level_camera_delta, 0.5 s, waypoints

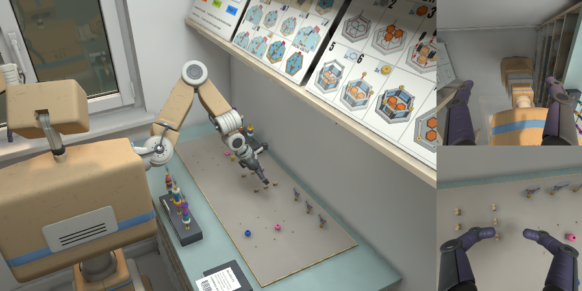R 135 894 1101, 50 86 13, 24 1 -97, 44, tips 0 -31 130, 0 30 130. L -733 681 1148, 0 100 0, 91 0 42, 126, tips 0 75 146, 0 -74 147. Base. Camera 1001, -3 56 83, 100 5 0

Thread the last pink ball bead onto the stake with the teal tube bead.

R535553321499558501501t500500500i500500501 L500500500 B500500500
